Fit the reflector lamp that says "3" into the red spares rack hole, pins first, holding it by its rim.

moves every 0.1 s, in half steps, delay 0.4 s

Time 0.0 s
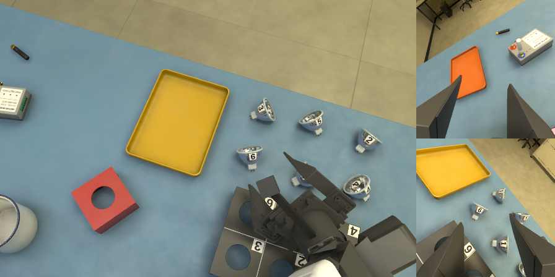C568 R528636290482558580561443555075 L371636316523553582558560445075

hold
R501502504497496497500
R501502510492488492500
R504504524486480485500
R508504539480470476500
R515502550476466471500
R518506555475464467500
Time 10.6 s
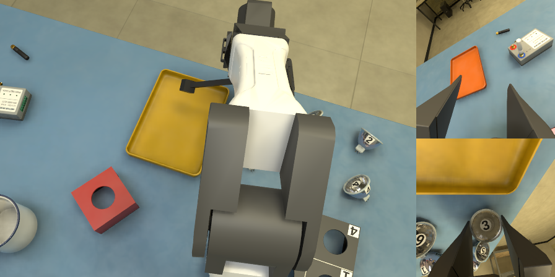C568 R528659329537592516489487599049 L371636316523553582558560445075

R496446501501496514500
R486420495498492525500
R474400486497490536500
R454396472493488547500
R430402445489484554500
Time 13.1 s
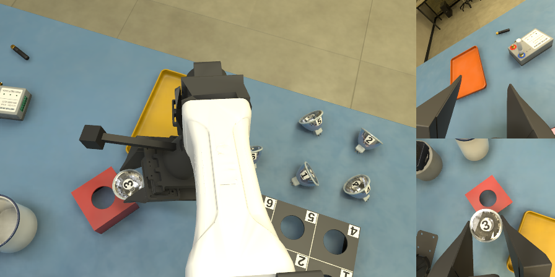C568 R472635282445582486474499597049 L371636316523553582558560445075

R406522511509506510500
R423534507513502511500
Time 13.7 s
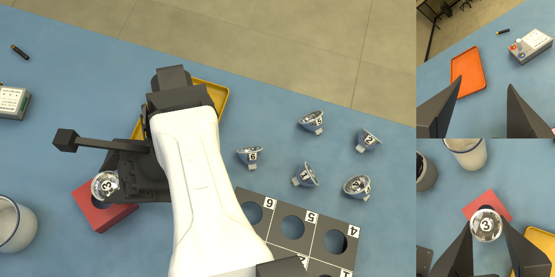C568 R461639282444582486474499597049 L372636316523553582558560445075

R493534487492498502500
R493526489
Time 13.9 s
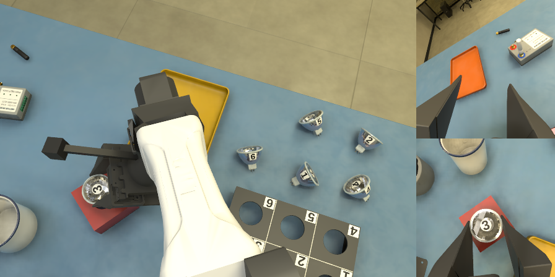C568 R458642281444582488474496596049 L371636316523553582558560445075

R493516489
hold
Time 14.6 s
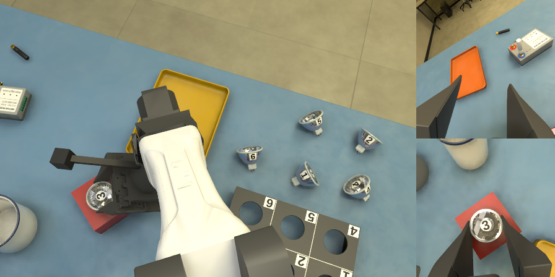C568 R458648280444582487474497596049 L371636316523553582558560445075

R497494497497500503500
R505468503501498504500
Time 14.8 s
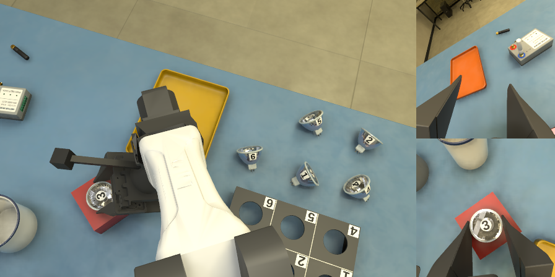C568 R458648280444582487474497596062 L371636316523553582558560445075

R519444503503498495500
R538422503503498481500
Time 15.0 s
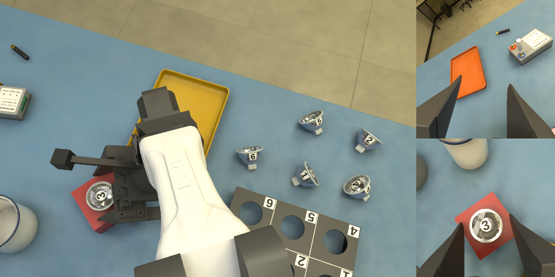C568 R458648280444582487474497596075 L371636316523553582558560445075

R555404498506498467500
R575398487503496454500
R578410480501496454500
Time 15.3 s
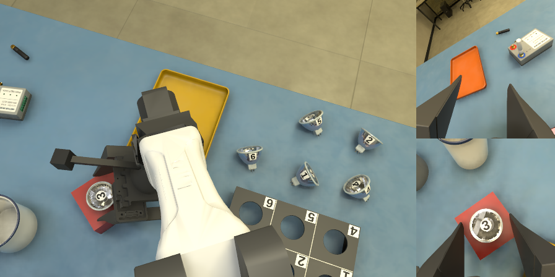C568 R459647280444582486473498596075 L371636316523553582558560445075

R564430490501498465500
R547452496504500476500
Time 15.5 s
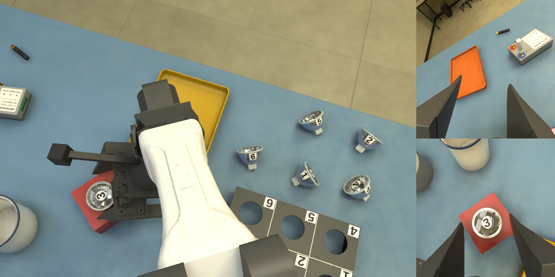C568 R460643281445583487473497596075 L371636316523553582558560445075

R530472497
hold
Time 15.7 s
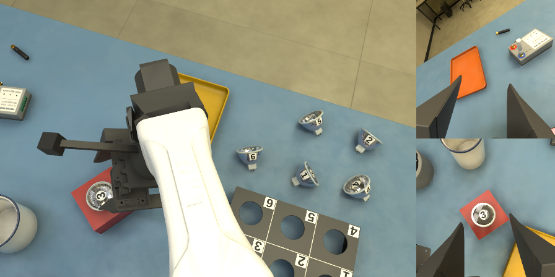C568 R463634283452587491473495596075 L371636316523553582558560445075

R514486499
hold
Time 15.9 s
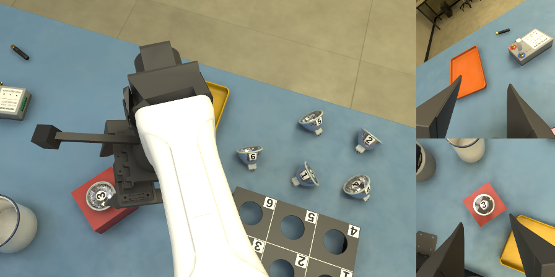C568 R467629283460591491473497596075 L372636316523553582558560445075

hold
hold
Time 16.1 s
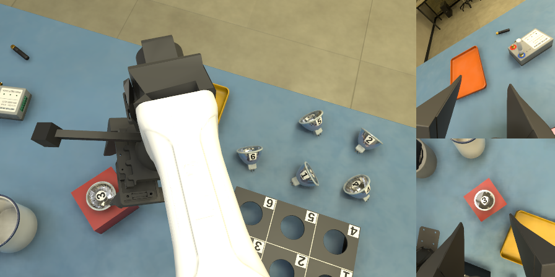C568 R468628283461592491473498596075 L372636316523553582558560445075

hold
hold
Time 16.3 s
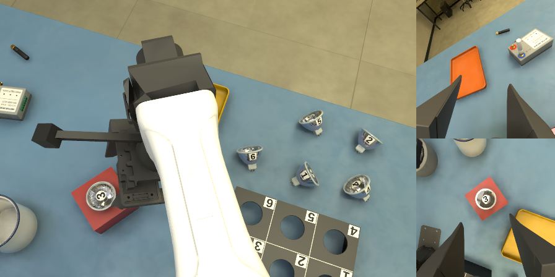C568 R469628282462592490473499596075 L371636316523553582558560445075

hold
hold
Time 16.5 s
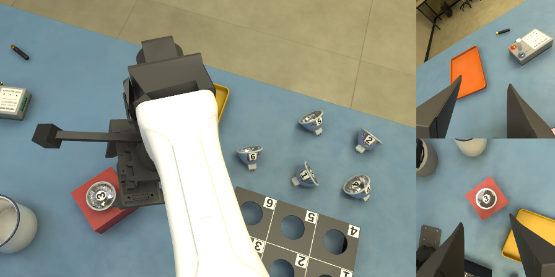C568 R469628282462592490473499596075 L371636316523553582558560445075

hold
hold
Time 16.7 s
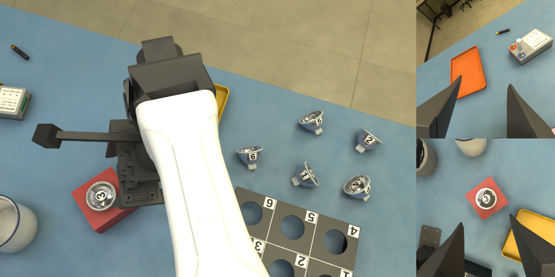C568 R469628282462592490473499596075 L371636316523553582558560445075

hold
hold
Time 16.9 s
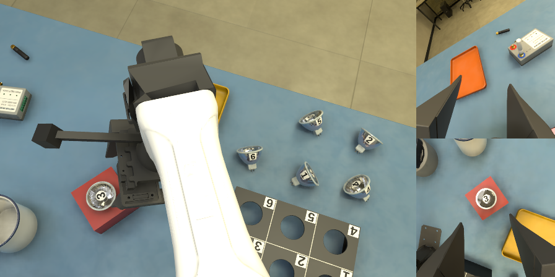C568 R469628282462592490473499596075 L371636316523553582558560445075

hold
hold
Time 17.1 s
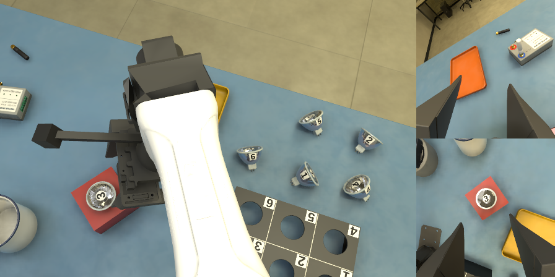C568 R469628282462592490473499596075 L371636316523553582558560445075

done
